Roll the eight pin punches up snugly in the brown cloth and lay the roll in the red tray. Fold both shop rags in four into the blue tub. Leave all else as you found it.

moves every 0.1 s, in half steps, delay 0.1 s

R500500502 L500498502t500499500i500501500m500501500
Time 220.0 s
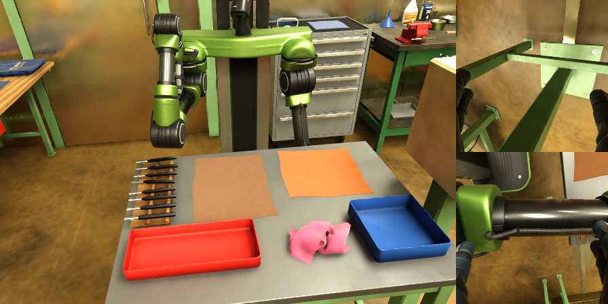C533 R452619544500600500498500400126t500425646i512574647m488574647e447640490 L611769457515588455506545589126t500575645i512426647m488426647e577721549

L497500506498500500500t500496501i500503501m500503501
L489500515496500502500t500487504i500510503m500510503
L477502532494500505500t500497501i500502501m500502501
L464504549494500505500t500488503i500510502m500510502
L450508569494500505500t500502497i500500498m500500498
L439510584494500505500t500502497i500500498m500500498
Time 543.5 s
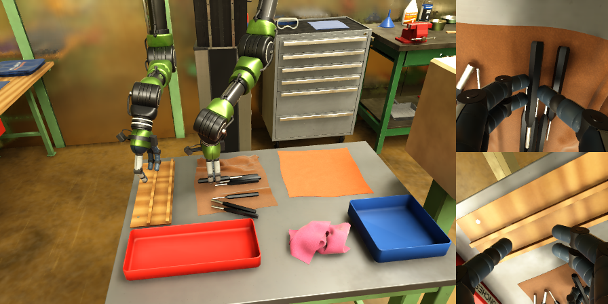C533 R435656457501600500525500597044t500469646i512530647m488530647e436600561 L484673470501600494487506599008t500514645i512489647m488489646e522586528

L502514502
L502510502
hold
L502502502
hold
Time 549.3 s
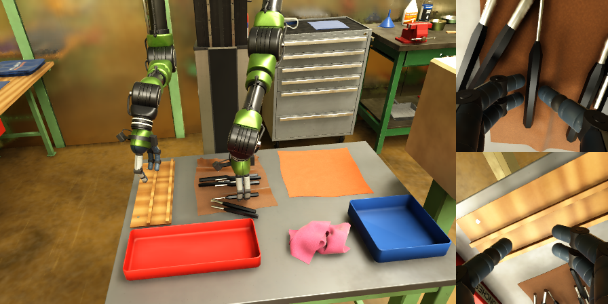C533 R435656457501600500525500597044t500469646i512530647m488530647e436600561 L506677454501600492488508599014t500515645i512484647m488484647e528577513

Lt500497501i500505500m500505500
Lt500500501i500501500m500501500
Lt500496499i500504499m500505499
Lt500491496i500509497m500509497
Lt500490496
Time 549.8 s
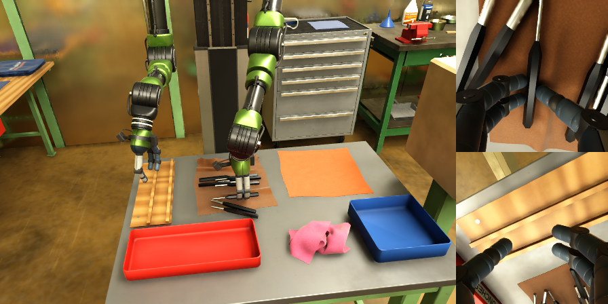C533 R435656457501600500525500597044t500469646i512530647m488530647e436600561 L506677454501600492488508599009t500512645i512486647m488486647e528577513

Li500509497m500509497
L501500506
hold
hold
hold
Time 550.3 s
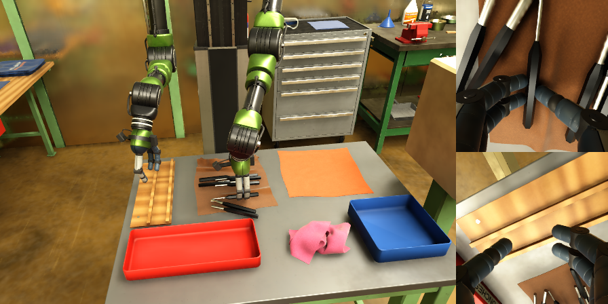C533 R435656457501600500525500597044t500469646i512530647m488530647e436600561 L506678454501600492488508599008t500512644i512487647m488487647e528577514

hold
hold
L503496506
L503492506
L501486506
L499478506
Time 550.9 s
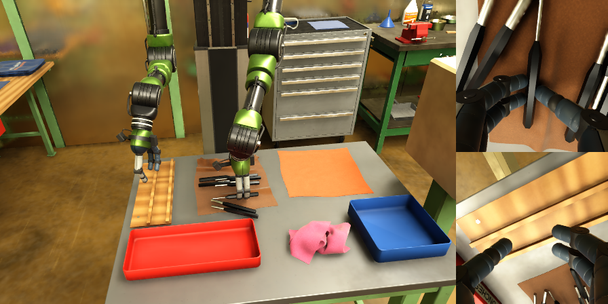C533 R435656457501600500525500597044t500469646i512530647m488530647e436600561 L506677454501600492488508599008t500512644i512487647m488487647e529578515

L497470508498502500500
L495468512
L495468512
L497476510
hold
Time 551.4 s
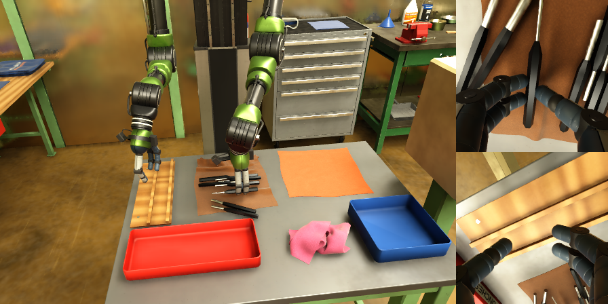C533 R435656457501600500525500597044t500469646i512530647m488530647e436600561 L505673456501600491488509599008t500512645i512487647m488487647e530583520

hold
hold
hold
L500496504500516498500
L500496504498530496500
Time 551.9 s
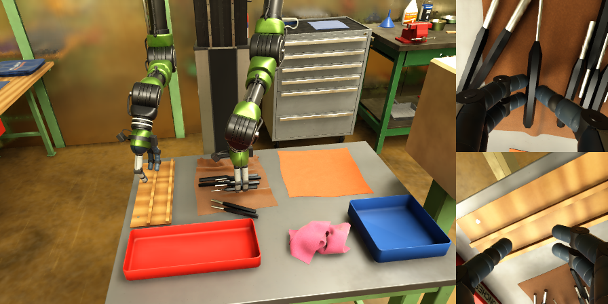C533 R435656457501600500525500597044t500469646i512530647m488530647e436600561 L505671456501600492489509599008t500512645i512487647m488487647e530584522

L498496504497544494500
L497496506495548494500
L495494506495548494500
L495494508493548493500
L493494509493548493500
